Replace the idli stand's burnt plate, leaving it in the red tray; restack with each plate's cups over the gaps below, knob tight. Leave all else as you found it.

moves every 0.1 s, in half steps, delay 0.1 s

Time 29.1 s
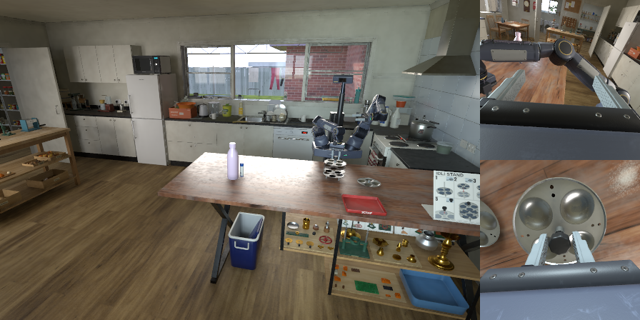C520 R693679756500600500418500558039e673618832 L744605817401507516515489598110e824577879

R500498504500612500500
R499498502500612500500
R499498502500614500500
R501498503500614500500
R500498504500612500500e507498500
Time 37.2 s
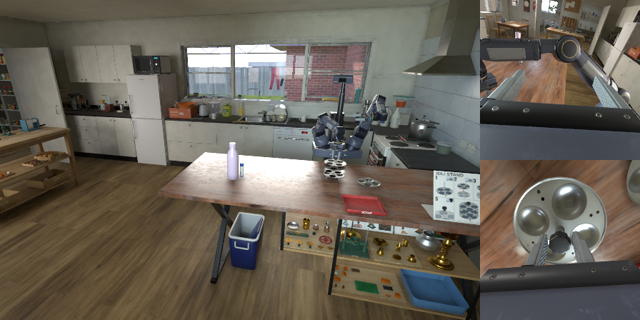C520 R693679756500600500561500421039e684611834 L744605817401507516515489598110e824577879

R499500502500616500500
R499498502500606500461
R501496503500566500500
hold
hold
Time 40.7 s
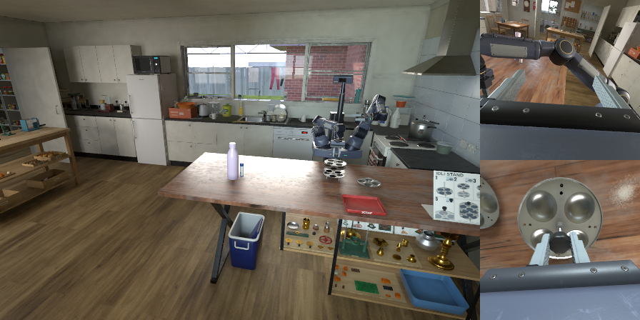C520 R693673756500600500405500530030e674618832 L744605817401507516515490598110e824577880

hold
hold
R489492510497504501500 L492510493500498496460
R477484519493510500500 L483524478501494491460
R456472532487518502500 L466544459498490483460
R440462543483526502500 L454562440498486476500
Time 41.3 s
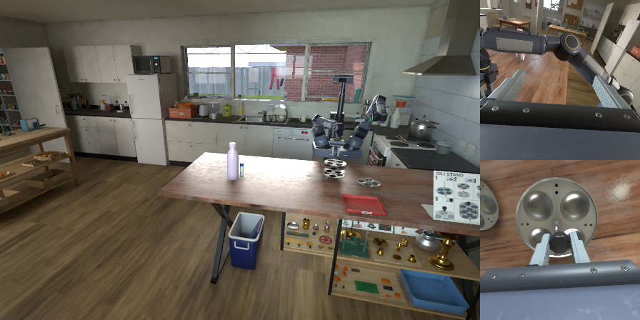C520 R691672758500600497406500533030e671614835 L742608815401510514513489599110e823577877

R426452554478532501500 L446576426499482469460
R422450558477534500500 L445580424499480469460
R419448559476536502500 L446580422499478469474
R416446560476536502500 L445582419500478468500
R419448559477534500500e480452602 L447580420499478469500
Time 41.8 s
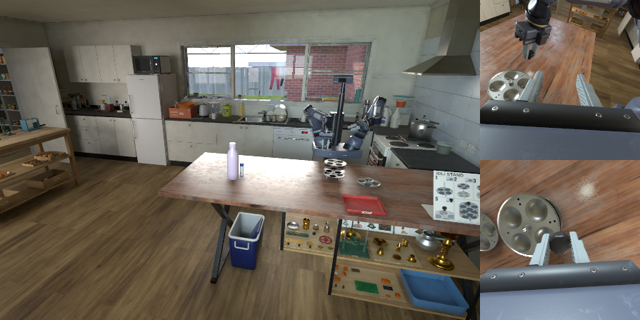C520 R671660771494597478419508559030e656596860 L728628795407535499495488599049e816579861

R419448559476534502500e492458600 L448580418498480468500
R418446561477536503500 L447580420499480467500
R418444561477536503500 L450580419499478467500
R415444561476536502500 L450582419499478467500
R418448561476534502500 L453580426499480469500
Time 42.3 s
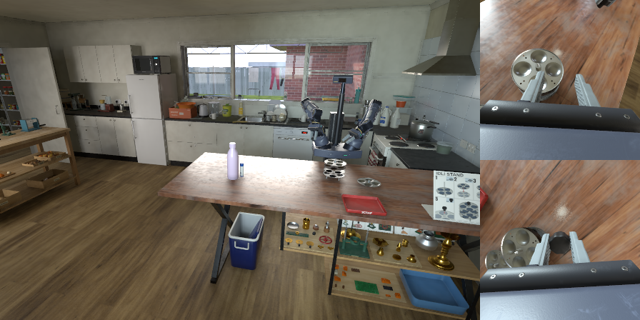C520 R649646787482590460442523578030e656584889 L713650773423561483474494596049e797584844

R423450557477534503500 L460580442499484478500
R433456551480530502500 L471574462498490487500
R452464539486522501500 L484560479
R471478525492512502500 L491542492
R487488513496506502500 L498522499
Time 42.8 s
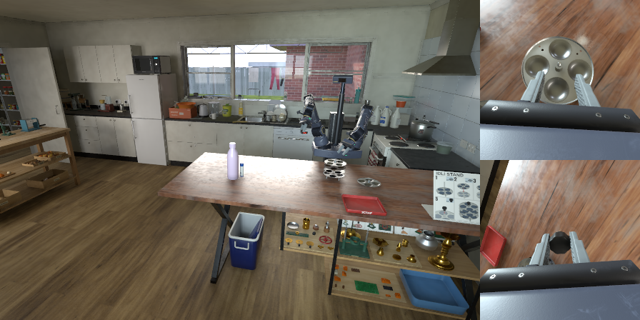C520 R630634801468581451465539585030e666578906 L703671760437574475463499593049e778594834

hold
hold
hold
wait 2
R504498500 L503496502
hold
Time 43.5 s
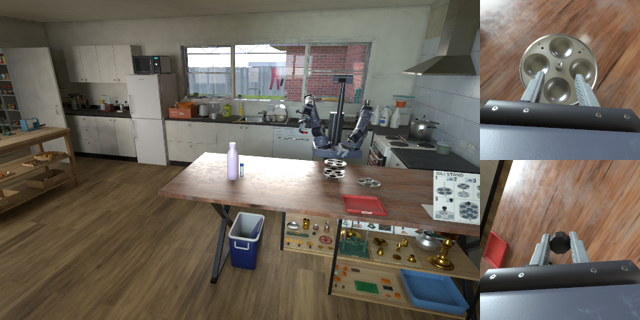C520 R628633802466580450467540586030e667577908 L702674759437573475463500593049e777595833

hold
R503496502 L502498504
hold
R503498502
L498502499
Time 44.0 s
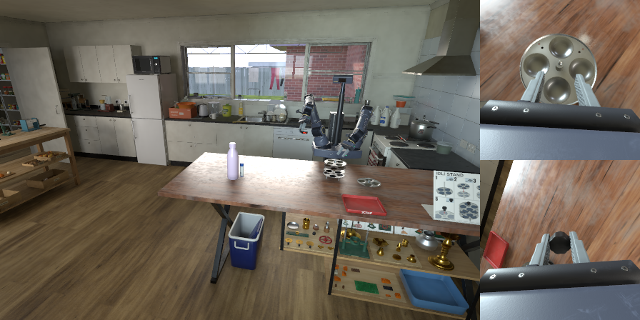C520 R628633802466580450467540586030e667577907 L702673760437573475463500593049e777595833

L492510498
L482520494500500500488
L475528492
L471532490
L473530491
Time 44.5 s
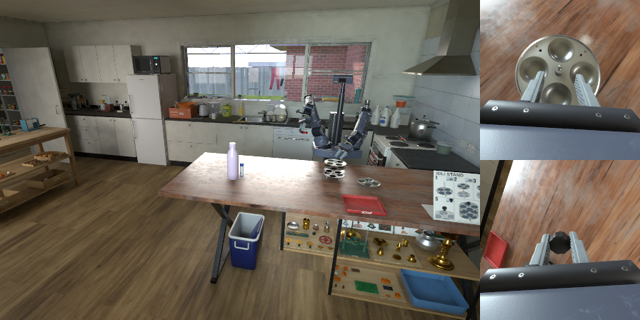C520 R628633802466580450467540586030e667577907 L698678758437574475463499593048e774598831

L477526491
L485520494
L492512498
hold
hold
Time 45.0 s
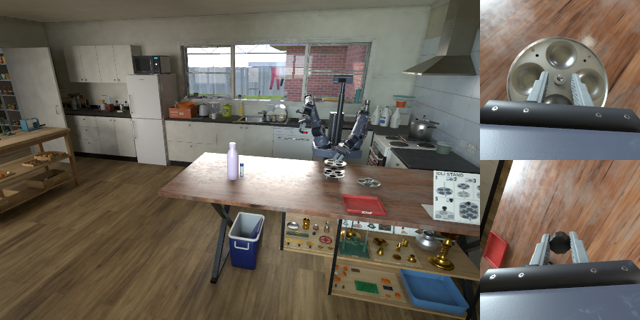C520 R628633802466580450467540586030e667577907 L692684756437574475463500593037e769604828

L502498501500500500464
hold
hold
hold
hold
hold
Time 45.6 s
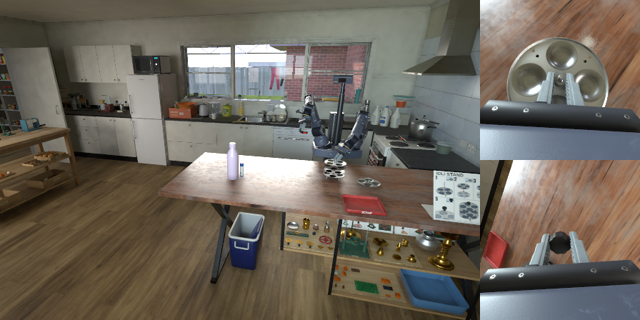C520 R628633802466580450467540586030e667577907 L692684756437574475463500593018e769604827

L503496502
L503484502
L503468502
L503446502
L502434504
L502440501
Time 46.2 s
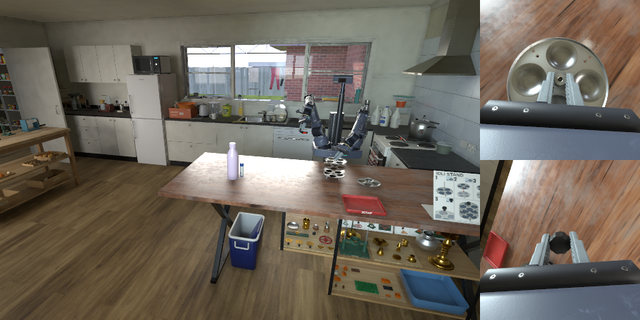C520 R628633802466580450467540586030e667577908 L692678756437574475463500593018e769602830

L502458501
L503478502
hold
hold
hold
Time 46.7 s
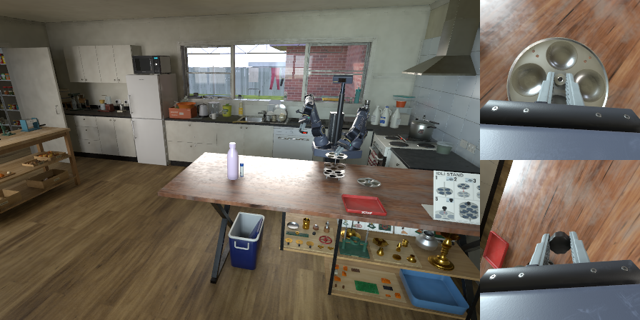C520 R628633802466580450467540586030e667577907 L692669756437574475463500593018e769599833

L515496511
L532494521
L560494535499498502500
L584500550500494500500
L598506558500490500500
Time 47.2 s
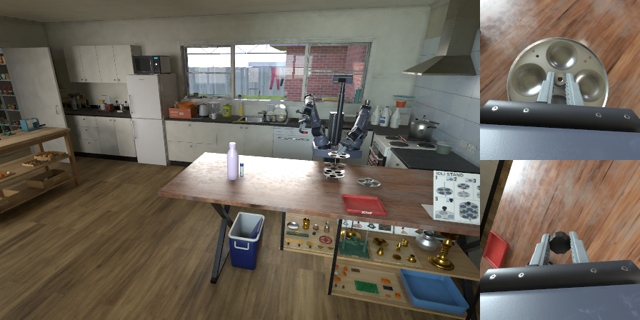C520 R628633802466580450467540586030e667577907 L701669761437573474461500592018e775594835

L604514564500488500500
L604518564500486500500
L607522563500486500500
L598538558501486498500
L588558552503486499500
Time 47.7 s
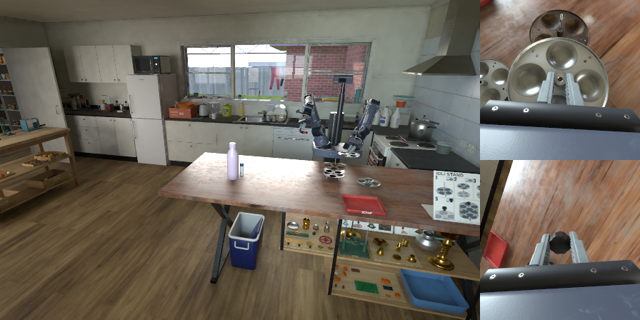C520 R628633802466580450467540586030e667577907 L729674777441573466450500587018e797583847

L559574537
L536584521500498500500
L520590514
L515596511
L511592509
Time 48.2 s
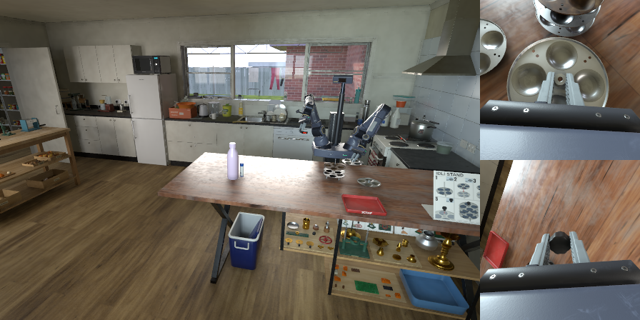C520 R628633802466580450467540586030e667577907 L741696784443574463446500584018e816592837

L508576507
L504552505
L501534503
L499524502500500500523
L501512503
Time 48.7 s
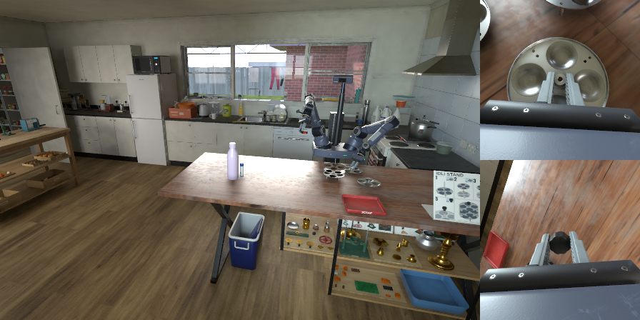C520 R628633802466580450467540586030e667577907 L742713785443573463446500584018e832617823

hold
L502500501
hold
hold
L501494503
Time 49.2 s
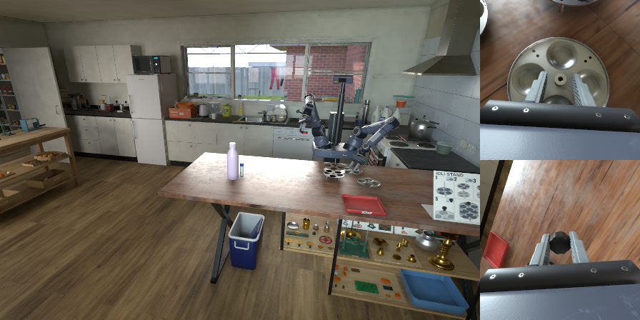C520 R628633802466580450467540586030e667577907 L742714785443573464446500584041e832619822

L504482505
L508462507500500500508
L508432507
L501410503500502500500
L481416489500504500500
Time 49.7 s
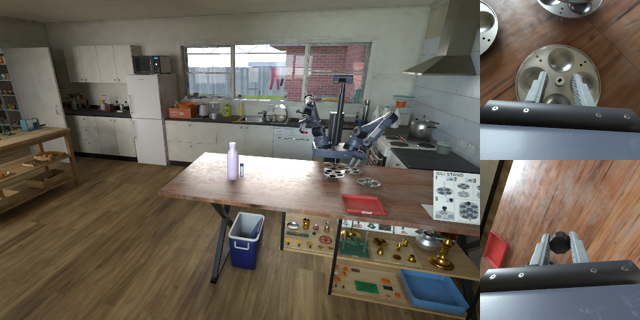C520 R629633802466580450467539586030e667577907 L743703785443574464446500584044e829608827

L464424474499506502500e395416548
L451432464500508500500e403444535
L438436456500510500500e404466520
L421444449500512500500e403486503
L406460443498512499500e406508482
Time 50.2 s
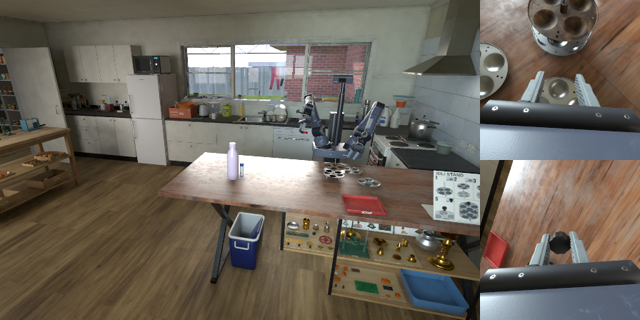C520 R628633802466580450467540586030e667577907 L730684776440573468453499588049e804588840

L401482439498512499500
L403498443500510500500
L417506451500508500500
L440506467499506502500
L465504481
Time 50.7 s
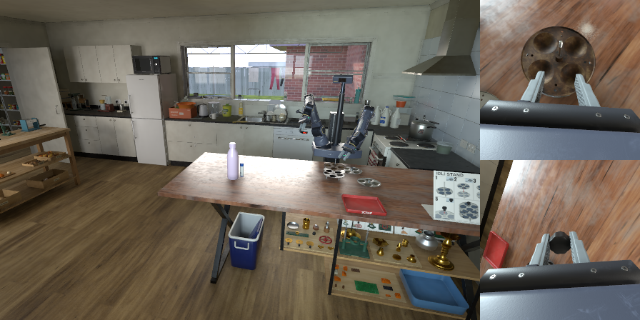C520 R628633802466580450467540586030e667577907 L705681762438574475462499592049e780595832

L488500493
hold
hold
hold
L495506497
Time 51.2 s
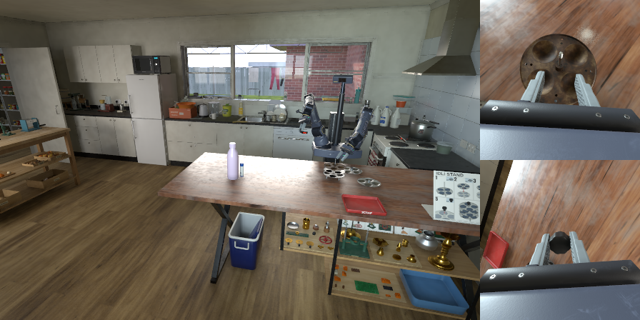C520 R628633802466580450467540586030e667577907 L702682760437573475462499593049e777598830

L487514495498500499488
L478526490
L472534488500500500500
L470534487
L476528490
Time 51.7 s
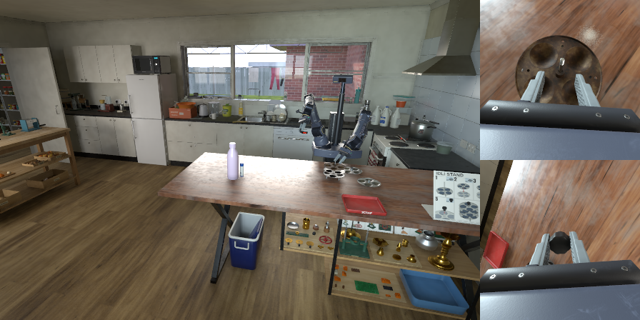C520 R628633802466580450467540586030e667577907 L696688757437574475462500593045e772602827

L481522493
L487516495
L494508499
hold
hold
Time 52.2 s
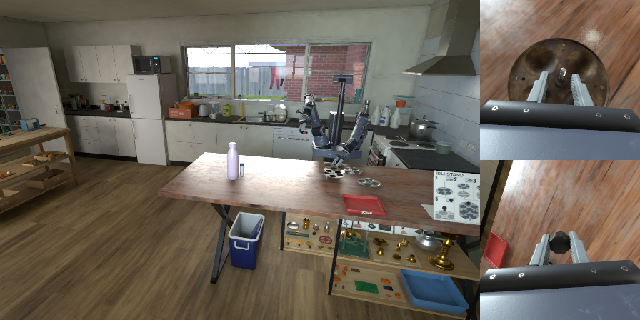C520 R628633802466580450467540586030e667577907 L692693755437573474462500593037e768608824

L503498502500500500464
hold
hold
hold
hold
hold
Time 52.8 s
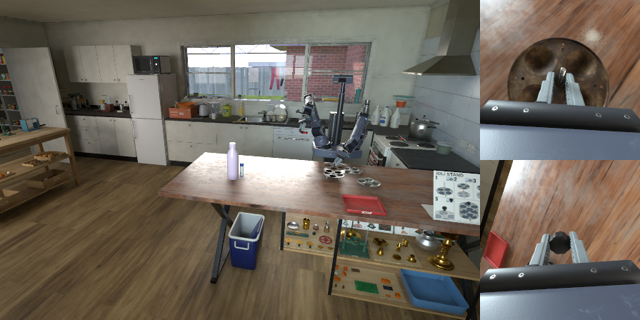C520 R628633802466580450467540586030e667577907 L692693755437574474462500593018e768608825

L502496501
L502484501
L502466501
L502444501
L502428501
L503424502
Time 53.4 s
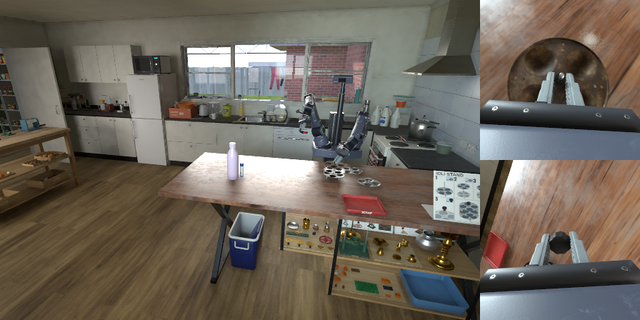C520 R628633802466580450467540586030e667577907 L692687755437574475462500593018e768605827

L502426501
L502442501
L503460502
L502476501
hold
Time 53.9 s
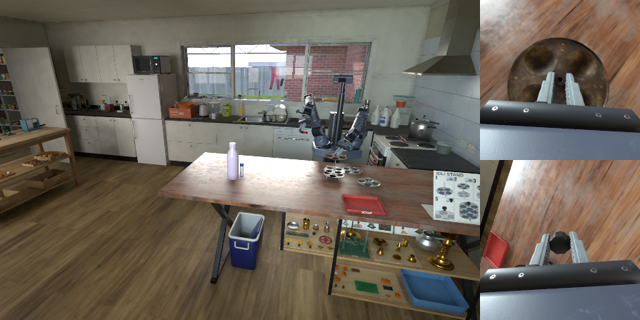C520 R628633802466580450467540586030e667577907 L692671755437574475462500593018e768599833

hold
hold
L516492505499498502500
L536486505499494502500
L563476507500490500500
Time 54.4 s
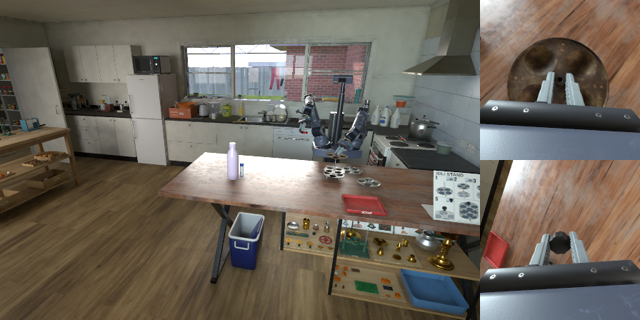C520 R628633802466580450467540586030e667577907 L694669755437573473461500592018e769598833

L588468508500486500500
L603462510500482500500
L611460509500480500500
L614460511500478500500
L612462510500478500500
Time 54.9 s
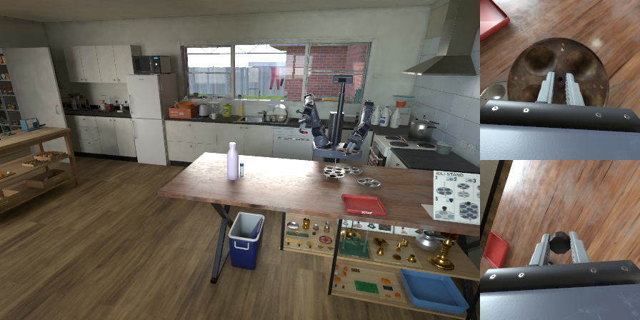C520 R628633802466580450467540586030e667577907 L719660757442573464447500585018e783587842

L612460510501480498500
L615460510501480498500
L612460510500480500500
L614460511500480500500
L614460511500480500500
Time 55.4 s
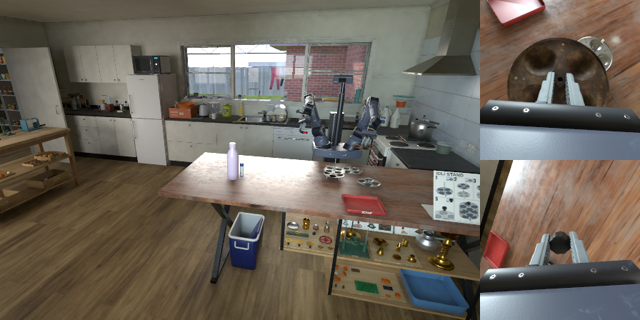C520 R628633802466580450467540586030e667577907 L750650759450573453432500573018e798578856

L615460510500478500500
L615460510500478500500
L612460510501480498500
L612460510501480498500
L614458511500478500500
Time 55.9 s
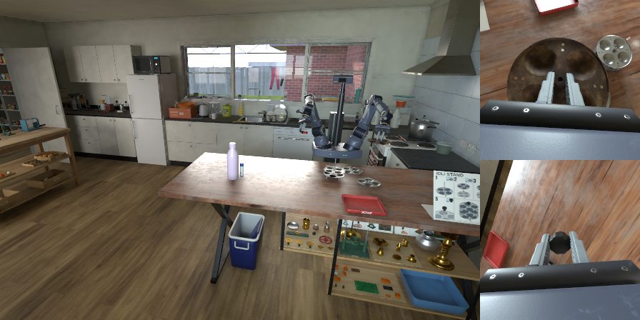C520 R628633802466580450467540586030e667577907 L781640761460573445419500558018e810576868

L608460510500480500500
L596466510500482500500
L569476508500486500500
L543484506500492500500
L520492502
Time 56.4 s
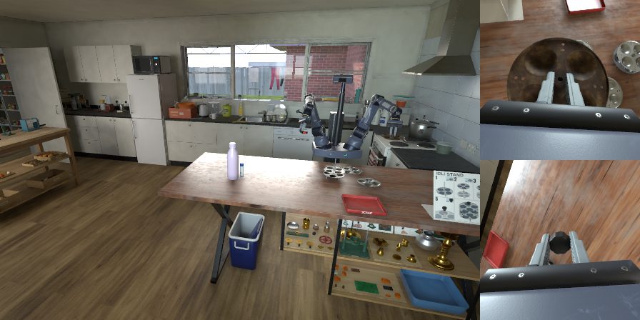C520 R629633802466580450467540586030e667577907 L805631763469573439410499544018e818576876

L506496501
hold
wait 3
L498498503
hold
hold
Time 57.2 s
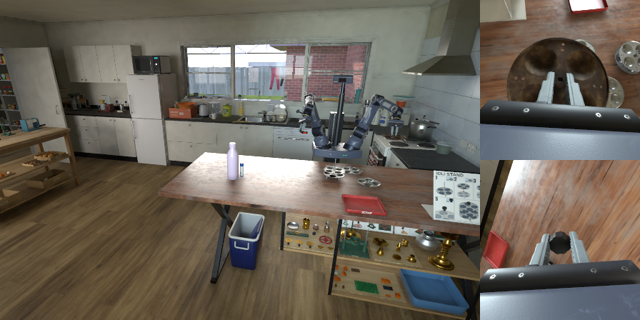C520 R628633802466580450467540586030e667577907 L806631763470574439410499544018e819576876

hold
B500499500
B499497500
B497494501
L498496503 B496490502
B495487503
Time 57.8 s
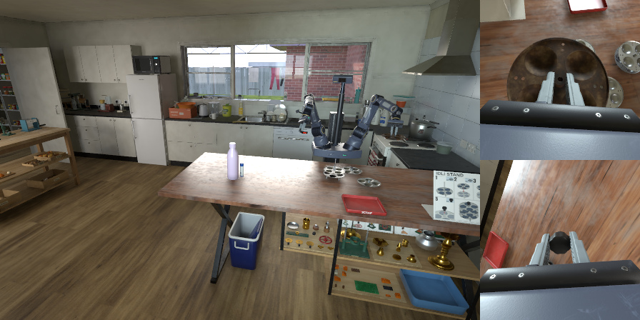C520 R628633803466580450467539586030e666577908 L805631764470574439410499544018e818576877

B494483503
B492480504
B491477505
B490474505
B489470505
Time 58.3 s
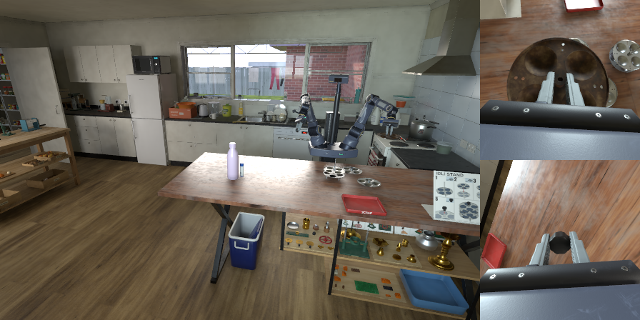C520 R620633806467580450466539585030e657577912 L798631770471574439410499543018e809576883

B487468506
B486465507
B485462507
B484459508
B483457508
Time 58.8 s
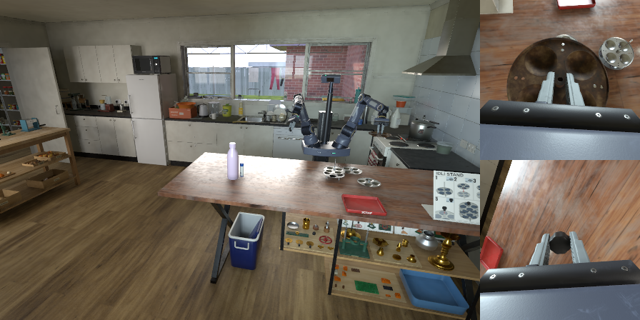C520 R606633813468580449464539584030e640577920 L785631781472573438409499541018e793576895

B482454509
B481451510
B481448510
B480446510
B479445510
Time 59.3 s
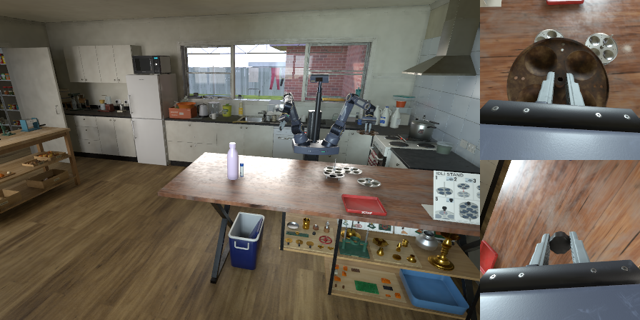C520 R585633822470580448461539583030e616577929 L765631796474573437407499537018e769576910

B477442511
B477440512
B476438512
B475436512
B475435512
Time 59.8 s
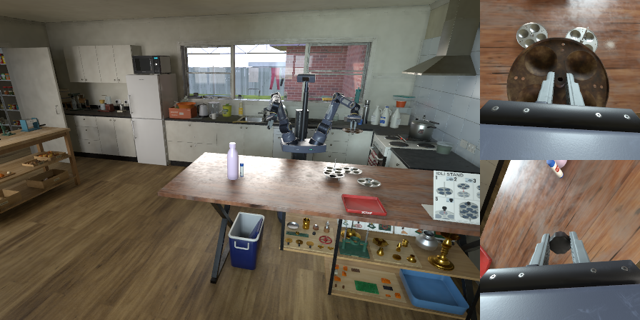C520 R560633832472580447457539581030e585577940 L741631814477573436406499533018e740576927

B475433513
B475433513
B473430514
B473430513
B473429513
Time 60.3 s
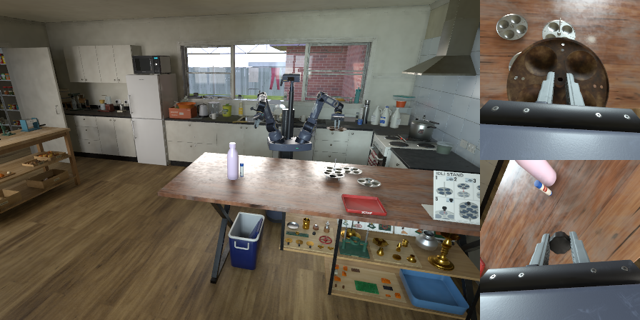C520 R530633841475580445453539579030e550577951 L712631832480574435404499529018e705576946

B473429514
B473428514
B473429513
B472427514
L494494506498500499500 B473430514
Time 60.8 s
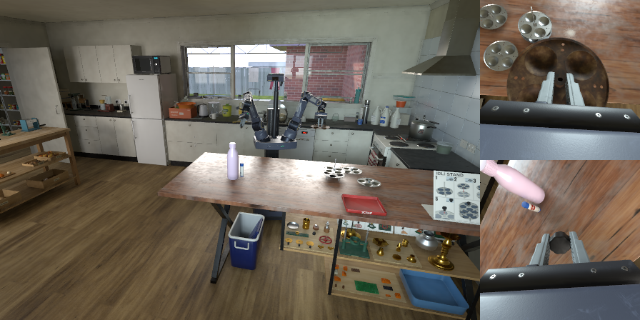C520 R498633850477580444449539577030e512577961 L679631850483574434403499524018e667576964

B473429514
B473429513
B473429513
B473430514
B473430514
